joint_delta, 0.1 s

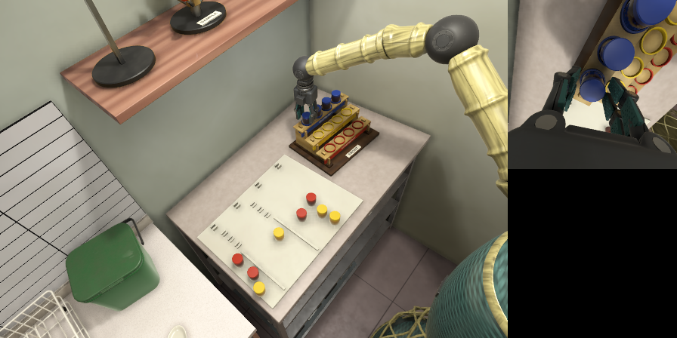R joints 131 22 14 74 -28 -61 90, 896 -370 186, 0 0 -100, -99 -12 0, 50. Torso joints 661. Base. Camera 274 438 1123, 51 -38 -77, -74 -65 -16

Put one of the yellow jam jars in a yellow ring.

R507500499500502494499500 B500500500
